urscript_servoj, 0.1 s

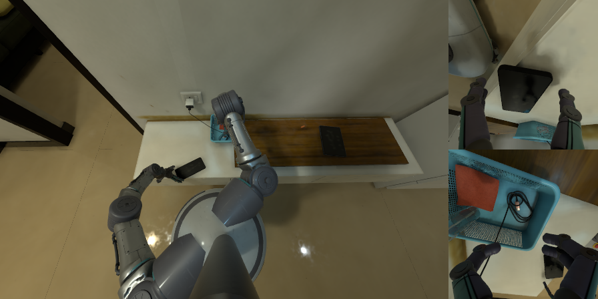R joints 112 20 -25 81 -141 38 -37, 337 -363 117, 4 12 -99, -92 40 1, 45, tips 0 -31 84, 8 26 85, -8 25 85. L joints 78 -1 46 52 -36 -39 -167, 357 -23 32, -13 -41 -91, 98 -21 -4, 83, tips 0 50 96, 8 -49 97, -8 -49 97. Torso joints 25. Camera 22 -43 831, 29 -30 -91, -72 -69 0
servoj([1.9550, 0.3527, -0.4368, 1.4143, -2.4598, 0.6710, -0.6508]) # right
rq_move(118) # right
set_thumb([0.000, -0.031, 0.084]) # right
set_index([0.008, 0.026, 0.085]) # right
set_middle([-0.008, 0.025, 0.085]) # right
servoj([1.3553, -0.0147, 0.8019, 0.9012, -0.6298, -0.6879, -2.9135]) # left
rq_move(0) # left
set_thumb([0.000, 0.050, 0.096]) # left
set_index([0.008, -0.049, 0.097]) # left
set_middle([-0.008, -0.049, 0.097]) # left
set_torso([0.025])

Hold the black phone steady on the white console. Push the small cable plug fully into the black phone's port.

servoj([1.8052, 0.3402, -0.4352, 1.2962, -2.4407, 0.6378, -0.6112]) # right
rq_move(143) # right
set_thumb([0.000, -0.026, 0.084]) # right
set_index([0.008, 0.021, 0.085]) # right
set_middle([-0.008, 0.020, 0.085]) # right
servoj([1.3044, -0.0466, 0.8056, 0.8284, -0.6290, -0.6955, -2.9332]) # left
